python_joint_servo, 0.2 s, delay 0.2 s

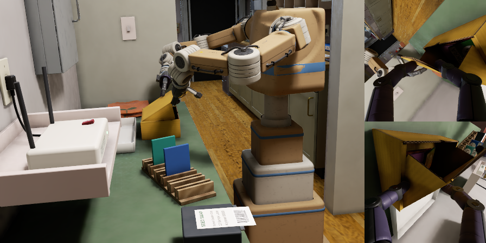R joints 70 41 -74 90 -45 14 41, 476 -91 112, 18 80 -58, -16 60 78, 51, tips 0 -34 145, 0 34 147. L joints 73 47 -71 99 -51 27 19, 404 96 161, -4 -85 -52, 60 39 -69, 29, tips 0 24 146, 0 -22 147. Torso joints 466. Base. Camera 492 1618 484, -5 -96 -27, -100 7 -6
right.servo_j([1.220, 0.715, -1.285, 1.569, -0.787, 0.242, 0.723])
right.gripper.move(0.051)
right.move_thumb(0.000, -0.034, 0.145)
right.move_index(0.000, 0.034, 0.147)
left.servo_j([1.269, 0.815, -1.243, 1.727, -0.893, 0.463, 0.328])
left.gripper.move(0.029)
left.move_thumb(0.000, 0.024, 0.146)
left.move_index(0.000, -0.022, 0.147)
torso.move(0.466)
base.move(0.000, 0.000, 0.000)

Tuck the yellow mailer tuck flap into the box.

right.servo_j([1.210, 0.711, -1.291, 1.553, -0.782, 0.247, 0.710])
right.gripper.move(0.066)
right.move_thumb(0.000, -0.053, 0.146)
right.move_index(0.000, 0.030, 0.145)
left.servo_j([1.068, 0.964, -1.236, 2.002, -0.584, 0.125, -0.079])
left.gripper.move(0.014)
left.move_thumb(0.000, 0.021, 0.145)
left.move_index(0.000, -0.021, 0.147)
